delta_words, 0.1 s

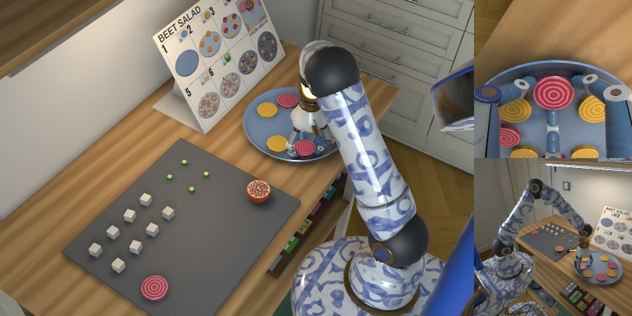R 181 1105 1022, 0 100 -1, -94 0 34, 53, tips 0 -34 147, 31 17 146, -31 18 146. Base. Camera 1127, 0 75 66, 100 0 0

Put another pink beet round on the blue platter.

R left 1 up 1 tipaway 0 open 4t500497500i502501500m498501500 B500500500
